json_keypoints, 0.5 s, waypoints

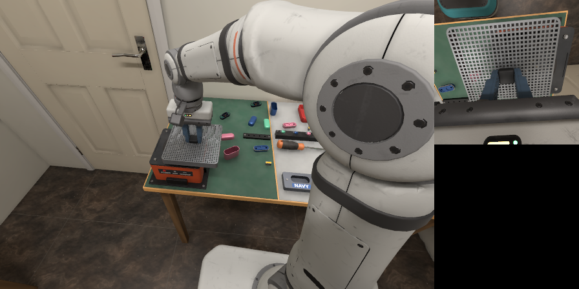R 392 286 161, 0 0 -100, -4 100 0, 25. Base. Head 8 48. Camera 2 161 580, 66 9 -74, 14 -99 0
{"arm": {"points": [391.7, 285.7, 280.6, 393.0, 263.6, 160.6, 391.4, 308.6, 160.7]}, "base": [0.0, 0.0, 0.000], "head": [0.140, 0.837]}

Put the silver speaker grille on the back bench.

{"arm": {"points": [357.8, 169.9, 270.7, 358.4, 159.5, 150.6, 357.7, 180.8, 150.7]}, "base": [0.7, 0.0, 0.000]}
